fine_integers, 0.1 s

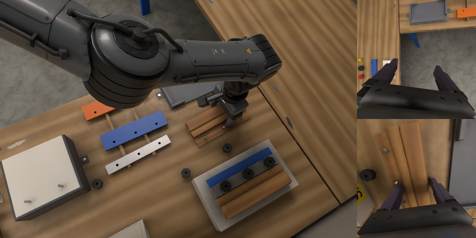R 512 -481 882, 0 -1 -100, -6 100 -1, 73. L 529 -17 1107, 13 -40 -91, -96 18 -21, 94. Base. Camera 225 -660 1552, 21 30 -93, 89 -46 5
51221,-48124,88157,920,-31386,80,7300,52927,-1663,110736,18222,-22961,5956,9400,0,0,0

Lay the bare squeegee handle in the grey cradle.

51233,-48089,88185,921,-31390,77,3300,52927,-1645,110734,18224,-22960,5954,9400,23,9,2
